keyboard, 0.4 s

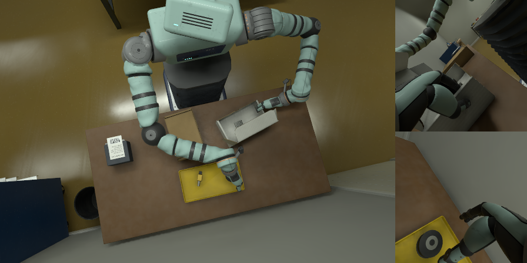R 165 1140 -46, 0 100 0, 47 0 -88, 78, tips 13 -7 104, 17 82 106, 3 85 105. L 307 1206 283, -29 95 -11, 89 31 34, 2, tips 15 -35 102, 18 -50 105, 3 -49 104. Base. Camera 1975, 0 99 14, 100 0 0

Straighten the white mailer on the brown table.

R> x1 L> d6 r1 s1 e7 x2 index 0 1 -1
